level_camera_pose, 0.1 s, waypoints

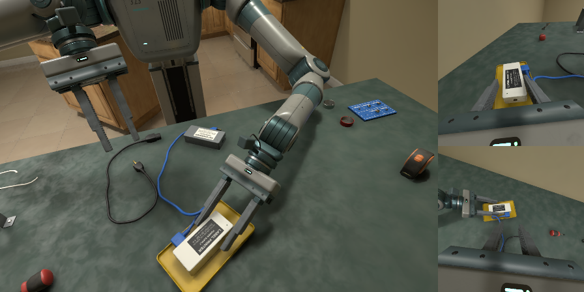R -216 277 335, 28 82 -50, -88 1 -47, 42. L -58 478 240, -61 50 -61, -71 0 71, 70. Camera 516, -6 68 73, 100 9 0
R446569334528582450412501453042 L486619310439550439429500571070

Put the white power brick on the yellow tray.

R446569334528581449411501454042 L494602319439550438429499570070
